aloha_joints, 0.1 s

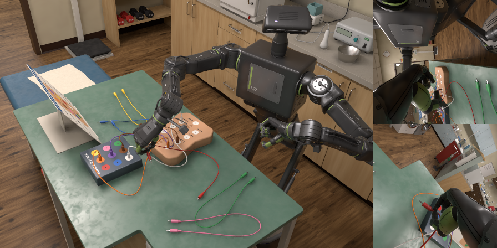R joints 97 17 -89 60 57 -83 50, 672 -159 1060, -5 -23 -97, 98 -19 -1, 0, tips 17 38 106, 19 51 108, 7 45 63, -10 43 56, -22 42 51. L joints 54 65 -38 120 129 -74 -109, 365 147 1088, 44 -59 -68, 80 60 -1, 12, tips 18 -28 106, 18 -66 107, 7 -44 74, -10 -41 66, -21 -39 60. Torso joints 432. Base. Camera 1345 589 1989, -60 -50 -62, -64 77 1
[0.944, 1.127, -0.660, 2.087, 2.255, -1.297, -1.900, 0.12, 0.018, -0.028, 0.106, 0.018, -0.066, 0.107, 0.007, -0.044, 0.074, -0.010, -0.041, 0.066, -0.021, -0.039, 0.060, 1.687, 0.300, -1.559, 1.045, 1.003, -1.446, 0.867, 0.00, 0.017, 0.038, 0.106, 0.019, 0.051, 0.108, 0.007, 0.045, 0.063, -0.010, 0.043, 0.056, -0.022, 0.042, 0.051, 0.432, 0.000, 0.000, 0.000]

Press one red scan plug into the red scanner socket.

[0.944, 1.127, -0.660, 2.087, 2.255, -1.297, -1.900, 0.13, 0.018, -0.028, 0.106, 0.018, -0.066, 0.107, 0.007, -0.044, 0.074, -0.010, -0.041, 0.065, -0.021, -0.039, 0.060, 1.685, 0.341, -1.578, 1.019, 0.990, -1.335, 0.601, 0.00, 0.019, 0.050, 0.099, 0.022, 0.040, 0.100, 0.007, 0.045, 0.063, -0.011, 0.043, 0.056, -0.022, 0.042, 0.051, 0.432, 0.000, 0.000, 0.000]
